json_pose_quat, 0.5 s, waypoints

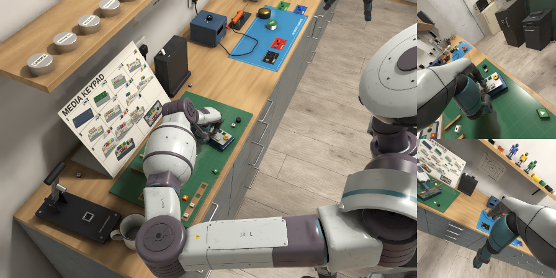R 327 -561 405, 0 0 -100, 100 -9 0, 119, tips 21 -14 152, 30 130 154, 6 130 155. L 632 -108 56, -1 -6 -100, 23 97 -6, 12, tips 24 -36 133, 25 -83 140, 8 -54 93. Camera 262 695 1097, 27 -58 -77, -90 -43 1
{"right": {"position": [0.327, -0.561, 0.405], "rotation": [0.000, 0.739, 0.674, 0.001], "gripper": 0.119, "thumb": [0.021, -0.014, 0.152], "index": [0.030, 0.130, 0.154], "middle": [0.006, 0.130, 0.155]}, "left": {"position": [0.632, -0.108, 0.056], "rotation": [0.003, -0.118, -0.993, 0.029], "gripper": 0.012, "thumb": [0.024, -0.036, 0.133], "index": [0.025, -0.083, 0.140], "middle": [0.008, -0.054, 0.093]}}

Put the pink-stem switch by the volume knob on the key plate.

{"right": {"position": [0.326, -0.561, 0.405], "rotation": [0.000, 0.736, 0.677, 0.001]}, "left": {"position": [0.614, -0.172, 0.074], "rotation": [-0.001, -0.361, -0.933, 0.003], "gripper": 0.010, "thumb": [0.024, -0.037, 0.133], "index": [0.026, -0.080, 0.136]}}
